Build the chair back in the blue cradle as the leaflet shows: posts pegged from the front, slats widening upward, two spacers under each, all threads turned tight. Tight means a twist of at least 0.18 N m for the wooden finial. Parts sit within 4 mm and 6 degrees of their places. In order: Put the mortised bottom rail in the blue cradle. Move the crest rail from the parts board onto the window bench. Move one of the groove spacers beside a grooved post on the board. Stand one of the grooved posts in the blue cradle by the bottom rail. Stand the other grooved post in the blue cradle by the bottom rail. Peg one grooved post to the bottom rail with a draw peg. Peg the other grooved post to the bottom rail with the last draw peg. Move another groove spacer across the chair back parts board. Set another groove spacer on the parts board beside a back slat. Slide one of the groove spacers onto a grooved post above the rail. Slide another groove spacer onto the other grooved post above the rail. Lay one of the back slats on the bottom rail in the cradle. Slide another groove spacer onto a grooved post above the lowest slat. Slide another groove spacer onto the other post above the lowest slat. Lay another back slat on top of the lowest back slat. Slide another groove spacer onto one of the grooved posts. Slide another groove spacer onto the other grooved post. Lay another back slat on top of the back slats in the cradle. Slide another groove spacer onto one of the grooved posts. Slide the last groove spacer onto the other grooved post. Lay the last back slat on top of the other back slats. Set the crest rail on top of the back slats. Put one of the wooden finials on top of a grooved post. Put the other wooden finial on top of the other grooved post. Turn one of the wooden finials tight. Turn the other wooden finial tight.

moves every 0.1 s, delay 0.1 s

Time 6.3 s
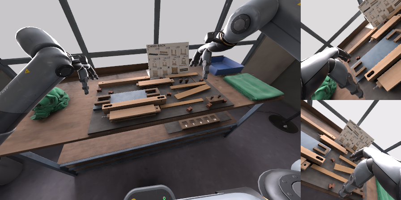C544 R556556356500600500489500599096t517487622i529606624m506607625r482607621e618540274 L428570348500600500511500401096t517513622i529394623m506393625r482393621e383571264 E494544

hold
R500498500 L500498500
R500492500e500492500 L500492500e500492500
R500484500e500483500 L500484500e500484499
R500477499e500477500 L500477499e500477499
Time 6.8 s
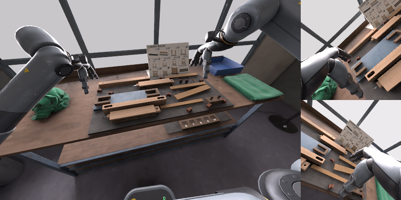C544 R556556356500600500489500599096t517487622i529606624m506607625r482607621e618541274 L428569348500600500511500401096t517513622i529394623m506393625r482393621e383572264 E494544

R500473499e499476501 L500473499e500475501
R500472500e499477502 L500473499e500476502
R500477500e499479501 L500477500e500478501
R500481500e500480500 L500480501e500480500
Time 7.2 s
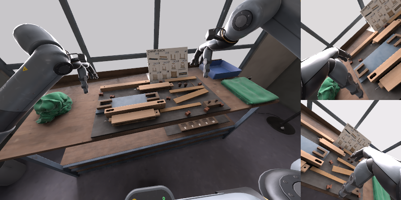C544 R556555356500600500489500599096t517487622i529606624m506607625r482607621e618541275 L428568348500600500511500401096t517513622i529394623m506393625r482393621e383572265 E494544

R500480500e500479500 L500480500e500480500
R500479500e500480500 L500479500e500480500
R500479500e500480500 L500480500e500480500
R500481500e500480500 L500481500e500480500
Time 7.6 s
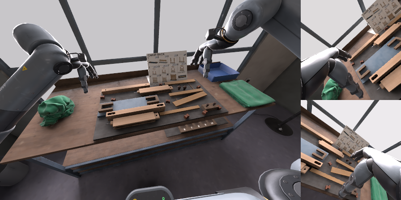C544 R556555356500600500489500599096t517487622i529606624m506607625r482607621e618541275 L428568349500600500511500401096t517513622i529394623m506393625r482393621e383572265 E494544

R500485500e501481498 L500484500e500482498
R500491499e501485497 L500491500e499488497
hold
R500500500
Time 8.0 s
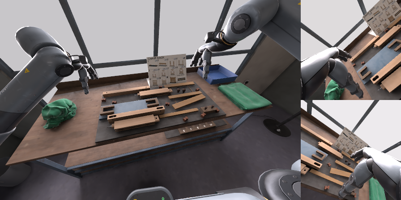C544 R556556356500600500489500599096t517487622i529606623m506607625r482607621e618540274 L428570349500600500511500401096t517513622i529394623m506393625r482393621e383571265 E494544

L500499500
hold
hold
B503500505
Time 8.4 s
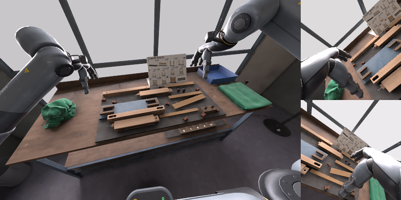C544 R556556356500600500489500599096t517487622i529606623m506607625r482607621e618540274 L428569348500600500511500401096t517513622i529394623m506393625r482393621e383571264 E494544

B511500516
B521501533
R497502505 L497502504 B531501549
L495503504 B539502560
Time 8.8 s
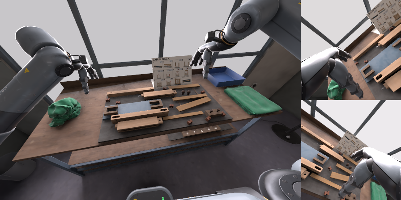C544 R556556356500600501489499599096t517487622i529606623m506607625r482607621e619540272 L428569349500600501511501401096t517513622i529394623m506393625r482393621e383571267 E494544

R496501504 B545503567
B547503571
B547503569
B544503563
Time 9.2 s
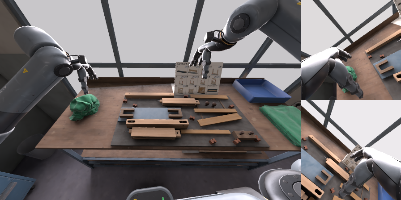C544 R555556356500600500489500599096t517487622i529606623m506607625r482607621e620540269 L427569348500600500511500401096t517513622i529394623m506393625r482393621e384571264 E494544

B538502556
B530501544
B521501529
L502498497 B510500514
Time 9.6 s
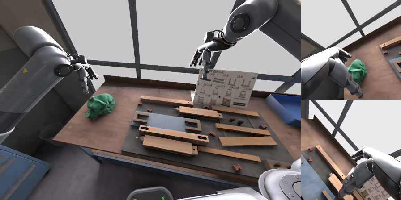C544 R556556356500600499489501599096t517487622i529606623m506607625r482607621e620540271 L428570348500600500511500401096t517513622i529394623m506393625r482393621e384571263 E494544

R503498495 L504498497
hold
hold
L499500501
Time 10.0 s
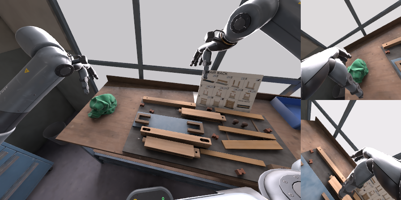C544 R556556356500600500489500599096t517487622i529606623m506607625r482607621e618540275 L428569349500600500511500401096t517513622i529394623m506393625r482393621e382571265 E494544

hold
hold
hold
hold
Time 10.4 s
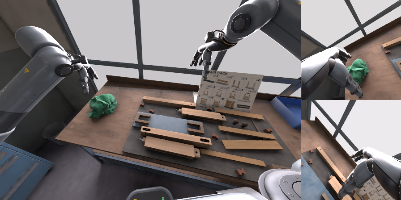C544 R556556356500600500489500599096t517487622i529606623m506607625r482607621e619540274 L428569348500600500511500401096t517513622i529394623m506393625r482393621e383571264 E494544

hold
E499500
E486508
E462523
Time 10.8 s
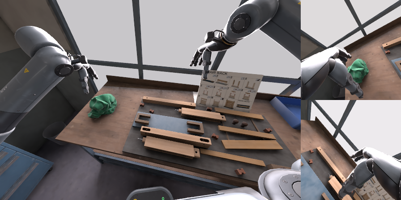C544 R555556356500600500489500599096t517487622i529606623m506607625r482607621e618540275 L428569348500600500512500401096t517513622i529394623m506393625r482393621e382571264 E494544

E439538
E431542
E446533
hold
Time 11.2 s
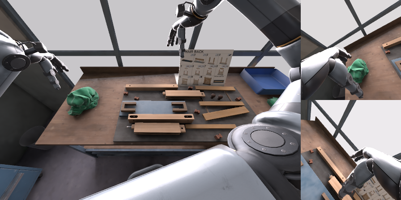C552 R524553367500600500466500594096t517487622i529606623m506607625r482607621e604537303 L401566330500600500534500406096t517513622i529394623m506393625r482393621e377568237 E480552

hold
hold
hold
hold
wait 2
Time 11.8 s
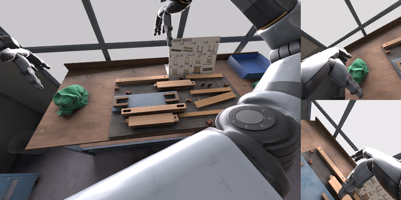C555 R514552369500600500459500591096t517487622i529606623m506607625r482607621e598536311 L394565323500600500541500409096t517513622i529394623m506393625r482393621e377567229 E476555

R499500499
R496501498498500503500
R490502495496501507500
R483504492494502511500
R477504488491502514500
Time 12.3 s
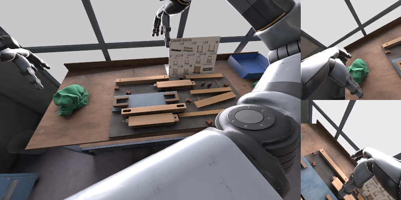C555 R510553368493600496460501592096t517487622i529606623m506607625r482607621e598537311 L394565323500600500541500409096t517513622i529394623m506393625r482393621e377567229 E476555

R472503485487503518500
R468501482483505522500e499511503
R465498480479506526500e499510502
R463493478475508529500
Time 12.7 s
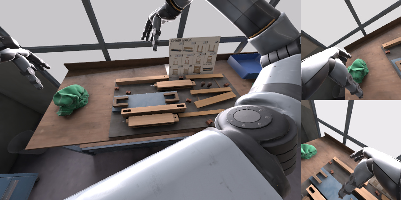C555 R497553360465591477464510593096t517487622i529606623m506607625r482607621e598541313 L394565323500600500541500409096t517513622i529394623m506393625r482393621e377567229 E476555

R464487478470510531500
R467480480464512532500e499521502
R471474485457514533500e499520501
R477470493451515534500e500523499
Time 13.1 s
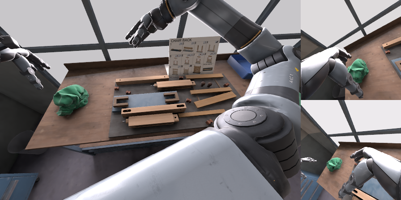C555 R481545350426547451468539586096t517487622i529606623m506607625r482607621e597548314 L394565323500600500541500409096t517513622i529394623m506393625r482393621e377567229 E476555

R485467503445516534500e499529498
R495466516440516534500e501530495
R503470528434516534500e499529495
R508479539429515534500e499528494
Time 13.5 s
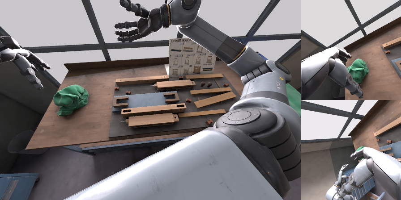C555 R475528354412466467454578543096t517487622i529606623m506607625r482607621e597559313 L394565323500600500541500409096t517513622i529394623m506393625r482393621e377567229 E476555

R506490543430514533500e497523496
R498504540438513527500e495515500
R488516530446513520500e493507504
R482527521452513514500e492501507
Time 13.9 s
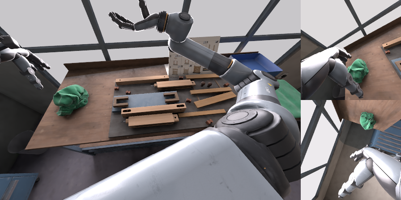C555 R477524373436433538424562481096t517487622i529606623m506607625r482607621e595568312 L394565323500600500541500409096t517513622i529394623m506393625r482393621e377567229 E476555

R481538513456513509500e492497508
R483550507457514504500e492495508
R487558503457515501500e493493508
R494564499457516498500e493493508
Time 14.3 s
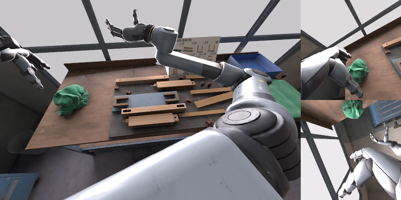C555 R470543380455469584412533466096t517487622i529606623m506607625r482607621e592568315 L394565323500600500541500409096t517513622i529394623m506393625r482393621e377567229 E476555

R506565500458519497500e494496506
R519563504459522496500e496501503
R530558508459524497500e498506500
R536551508460524499500e498510498
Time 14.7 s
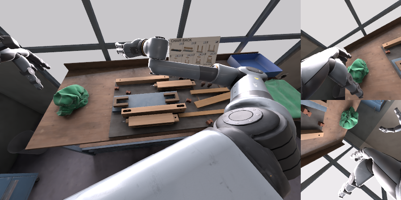C555 R475573382483528595404518477096t517487622i529606623m506607625r482607621e589567318 L394565323500600500541500409096t517513622i529394623m506393625r482393621e377567229 E476555

R538544505463522499500e499513496
R536538499466519499500e499514495
R533533492468516500500e500514494
R529528487470514500500e500513494
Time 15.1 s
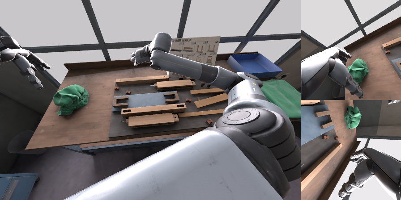C555 R492593382509573568401513499096t517487622i529606623m506607625r482607621e589573316 L394565323500600500541500409096t517513622i529394623m506393625r482393621e377567229 E476555

R525524484473511499500e500511495
R520519483476508499500e500509496
R517514483479506499500e500508496
R514510484482505500500e500507496
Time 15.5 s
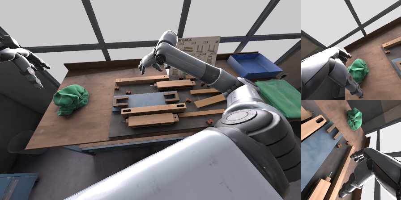C555 R502603374518592534402516508096t517487622i529606623m506607625r482607621e589577313 L394565323500600500541500409096t517513622i529394623m506393625r482393621e377567229 E476555

R510507487486504500500e499506497
R508505490490502500500e500503498
R505503493493501500500e500502499
R503501496e499502499
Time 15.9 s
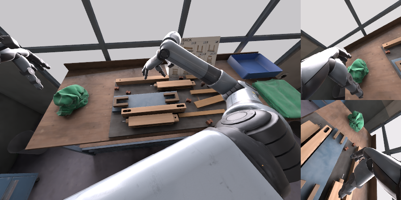C555 R507606368519597515402518509096t517487622i529606623m506607625r482607621e589580311 L394565323500600500541500409096t517513622i529394623m506393625r482393621e377567229 E476555

hold
hold
hold
hold
L510503501500501500500t500496501i500504501m500504500r500505500
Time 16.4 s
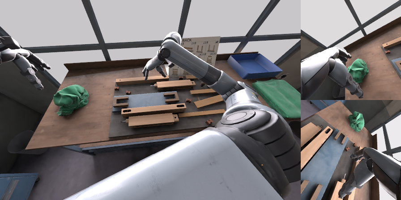C555 R507607368519597513402518509096t517487622i529606623m506607625r482607621e589581311 L394565323500600500541500409096t517513622i529394623m506393625r482393621e377567229 E476555

L522508501500502500500t500491502i499509501m500510500r501510500
L535512502500503500500t500490501i499511501m500512500r501512500
L545516503500503500500t500488501i499512500m500512500r501512500
L550518504500504500500t500488500i499512500m500512500r501512500
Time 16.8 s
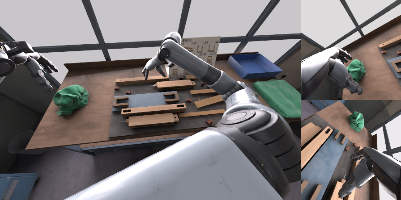C555 R507607368519597513402518509096t517487622i529606623m506607625r482607621e589581311 L403569323500600500539500408086t517505624i528403625m506402625r483402621e378569231 E476555

L552519504500504500500t500489500i499512500m500512500r501512500
L552520503500504500500t500489500i499512500m500512500r501512500
L552520503500505500500t500497500i500501500m500501500r501506500
L552521503500505499500t500487499i500506499m500503499r500505500
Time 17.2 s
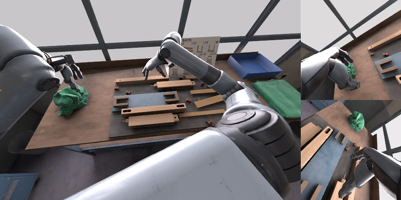C555 R507607368519597513402518509096t517487622i529606623m506607625r482607621e589581311 L425577325500600500534500406058t517491624i527418625m506416625r484417621e382573240 E476555

L551522503500504499500t500498500i500503500m500504500
L550523504500504500500t500497500m500505500
L550524504500504500500t500495499i500504500m500502500
L549525503500504500500t501483497i499509499m500503499
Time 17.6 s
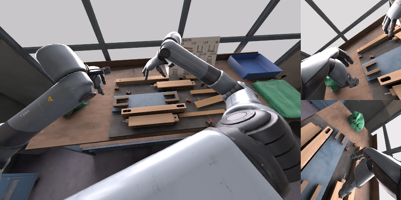C555 R507607368519597513402518509096t517487622i529606623m506607625r482607621e589581311 L447586327500600500528500404047t517485624i526422625m506421624r485422621e389578251 E476555

L549527503501504499500t499500500i500499500m500501500
L548528503501504499500t499505501e523509520
L547530503500504500500e524508519
R500500500 L545531503500504500500e525509517
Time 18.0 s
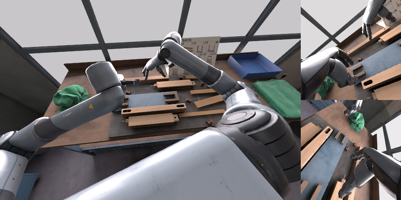C555 R507607368519597513402518509096t517487622i529606623m506607625r482607621e589581311 L468598329500600500522500402041t517480623i526424625m506422624r485422621e399582261 E476555

L545532503500504499500e526510515
L544534502500504499500
L543535502501504500500
L541535503501503500500
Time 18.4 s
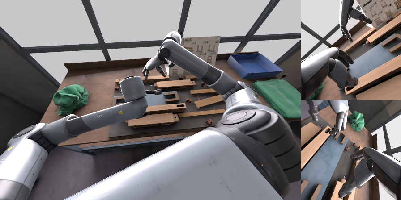C555 R507606368519597513402518509096t517487622i529606623m506607625r482607621e589581311 L487612330500600500516500401045t516484624i526422625m506422624r485422621e411585268 E476555

L537534503500503499500
L529528502500503499500
L520520501
L510510500
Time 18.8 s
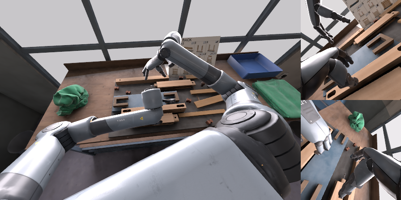C555 R507606368519597513402518509096t517487622i529606623m506607625r482607621e589581311 L503626331499600500512500401046t516484624i526422625m506422624r485422621e423590271 E476555

L503503500
hold
hold
L500504500e498498500
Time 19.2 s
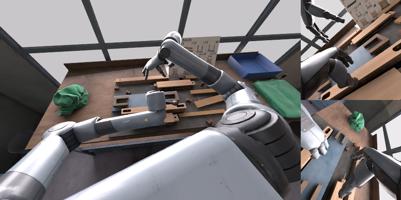C555 R507606368519597513402518509096t517487622i529606623m506607625r482607621e589581311 L506628331500600500512500401045t516484624i526422625m506422624r485422621e425591272 E476555

L500509500
L500514500
L500517501
L500518500
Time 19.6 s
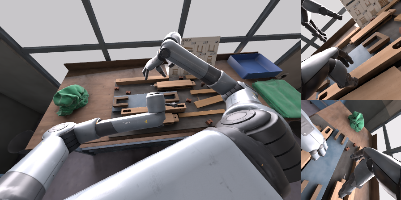C555 R507607368519597513402518509096t517487622i529606623m506607625r482607621e589581311 L506633331500600500512500401045t516484624i526422625m506422624r485422621e425591271 E476555

L500517500
L500515500
L500512500
L499509500
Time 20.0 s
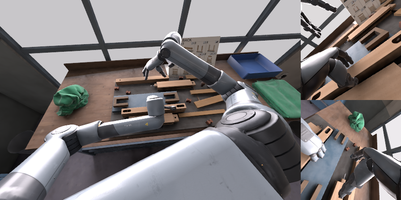C555 R507607368519597513402518509096t517487622i529606623m506607625r482607621e589581311 L506640332500600500512500401045t516484624i526422625m506422624r485422621e426593270 E476555

L499507500
hold
Lt501501500
hold
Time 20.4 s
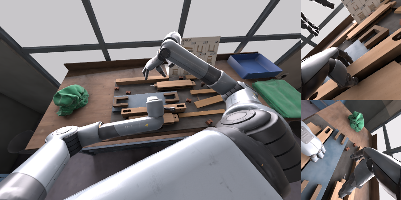C555 R507607368519597513402518509096t517487622i529606623m506607625r482607621e589581311 L506642332500600500512500401044t517483624i526422625m506422624r485422621e426594269 E476555

Lt501502500
Lt500498500i500503500m500502500r500503500
Lt500496500i500505500m500505500r500505500
Lr500505500
Lt500501500i500505500m500505500r500505500
L500500500i500505500m500505500r500505500
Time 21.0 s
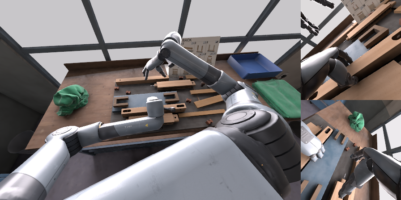C555 R507607368519597513402518509096t517487622i529606623m506607625r482607621e589581311 L506642332500600500512500401038t517481624i526427625m506427624r485426621e426594269 E476555

Li500505500m500505500r500505500
Li500502500m500500501r500505500
Lt501487498i500505499m500502499r500502499
Lt502473494i499512497m500505498r500503499
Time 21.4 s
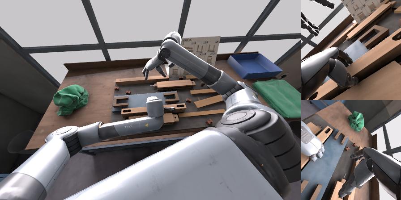C555 R507607368519597513402518509096t517487622i529606623m506607625r482607621e589581311 L506642332500600500512500401037t517483624i526430625m506429625r485431621e426594269 E476555

Lt503465489i499517494m500509496r500505499
Lr500505499
Lt504467489i498520494m500511497
Lr500506498
hold
Lt504467489
R501500500 L500499500
R509498500500503500500 L500494500
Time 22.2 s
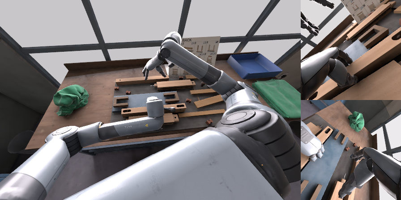C555 R507607368519597513402518509096t517487622i529606623m506607625r482607621e589581311 L506642332500600500511500401032t516479623i526431625m506430625r485430621e426594269 E476555

R519496500500506500500 L500487500e498494504
R532495500500508500500 L501477500
R542495500500511500500 L501471499
R548497500500513500500 L501473499
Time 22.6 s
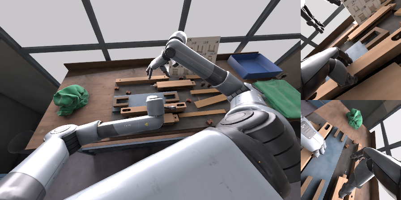C555 R515606368520597512403518516096t517487622i529606623m506607625r482607621e595579307 L506638331500600500512500401032t517479623i526431625m506430625r485431621e425593270 E476555

R551499501500514500500 L500479501
R551502501499514499500 L497485505502500500500
R551505501499514499500 L492487511505500501500r500504499
R551507501500514499500e515504471 L486487519508500503500
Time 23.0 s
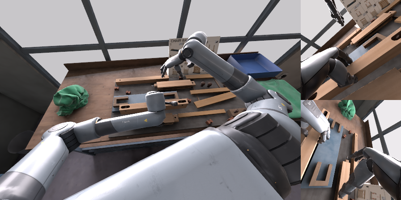C555 R536605368521597507408518535096t517487622i529606623m506607625r482607621e605577295 L505630332500600501512501401032t517479624i526431625m506431625r485431621e424591271 E476555

R550508500500513499500 L481486525510500504500e489488505
R550509500500513499500 L479489528511500504500e487488503
R550510501500514499500 L479493528511500503500e489491501
R550511501500514500500 L483498523509500502500e492495499
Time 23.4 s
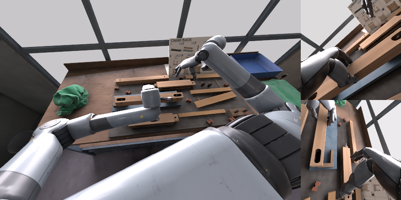C555 R558608369523597503417518553096t517487622i529606623m506607625r482607621e611578282 L498624343495599515511515402032t517479624i526431625m506431625r485431621e420586273 E476555

R550510500500513500500 L488499516507500502500e495497499
R549509500500513499500 L494499507504500501500e497498500
R546507500500512499500
R536505500500510499500 L500497499501500500500
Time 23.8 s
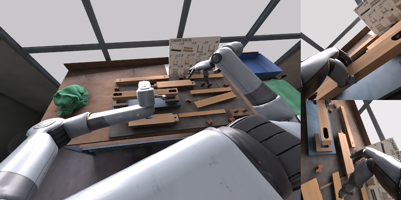C555 R579613369523597498429518569096t517487622i529606623m506607625r482607621e613581273 L493625351492597525511525404032t517479624i526431625m506431625r485431621e418585272 E476555

R524503500500507499500
R512501500
R504499500500501500500
hold
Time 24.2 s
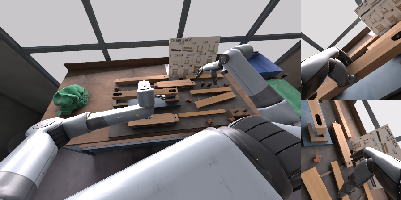C555 R591614370523597496437518576096t517487622i529606623m506607625r482607621e614581270 L492624351492596525510526404032t517479624i526431625m506431625r485431621e418585272 E476555

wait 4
R500499499
hold
hold
hold
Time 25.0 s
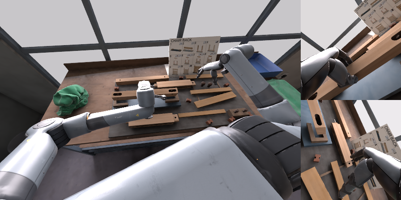C555 R591614369523597496437518576096t517487622i529606623m506607625r482607621e614581270 L492624351492596525511526404032t517479624i526431625m506431625r485431621e418585272 E476555

L500502499501501500500
L499507498501502499500
L499510498
L500510499
L504506499
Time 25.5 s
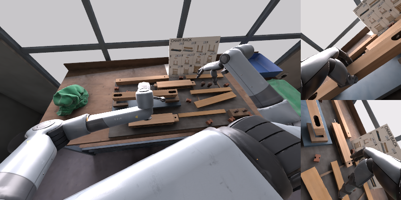C555 R591614369523597496437518576096t517487622i529606623m506607625r482607621e614581270 L492627350493596526509527404032t517479624i526431625m506431625r485431621e417586271 E476555

R500500499 L507502500
L506501500500501499500
L502503500501501497500
L500505499501501496500
